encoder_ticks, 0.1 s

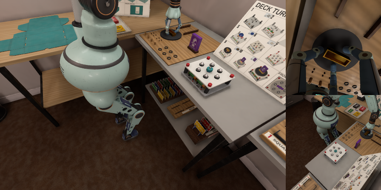R joints -15 34 106 -4 32 109, 448 125 833, 0 0 -100, -1 -100 0, 58, tips 0 -37 147, 32 18 147, -32 19 147. Torso joints 263. Base. Camera -161 -632 1278, 30 56 -77, 89 -45 2
1880,2433,3258,2000,2407,3287,58,0,-37,147,32,18,147,-32,19,147,263,0,0,2048

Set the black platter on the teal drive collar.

1880,2436,3258,1999,2403,3288,58,0,-37,147,32,18,147,-32,19,146,263,0,0,2048
